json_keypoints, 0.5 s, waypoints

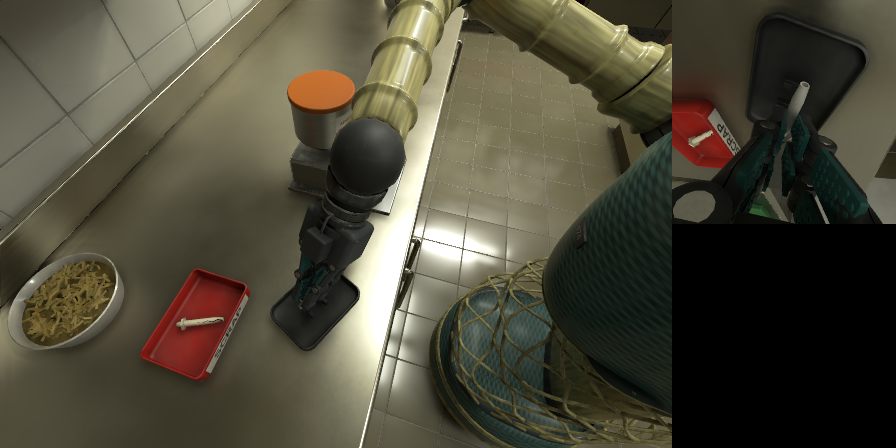R 602 306 76, 18 45 -88, -94 33 -3, 8. Camera 483 461 536, 24 -51 -83, -92 -39 -2
{"arm": {"points": [581.0, 252.3, 181.1, 615.9, 301.4, 76.4, 589.0, 310.7, 75.6]}}

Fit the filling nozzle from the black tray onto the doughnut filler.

{"arm": {"points": [527.9, 201.7, 213.9, 571.6, 220.3, 103.3, 552.4, 221.7, 97.7]}}
